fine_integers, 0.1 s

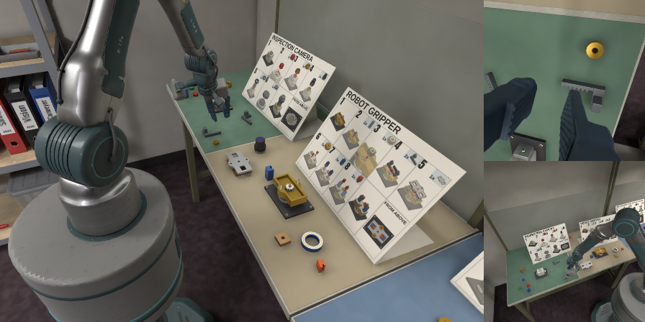R 437 365 102, 22 21 -95, -95 25 -17, 28. Base. Camera 102 -575 706, 33 70 -63, 91 -42 0
43679,36497,10232,-17564,22160,393,2763,0,0,0

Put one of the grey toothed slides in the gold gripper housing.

40463,40567,8110,-20712,22603,757,2762,-2,0,1
